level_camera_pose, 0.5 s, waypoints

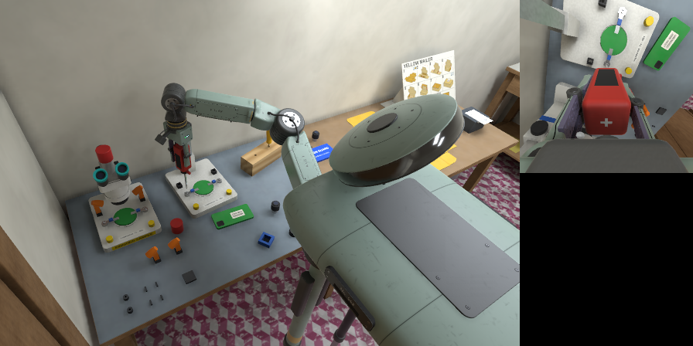R -225 820 912, 0 100 0, 77 0 -63, 41. Base. Camera 1036, 4 69 72, 100 -6 0
R444705478500600500577500437041 B500500500

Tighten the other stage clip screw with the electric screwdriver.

R444708477500600500577500436032
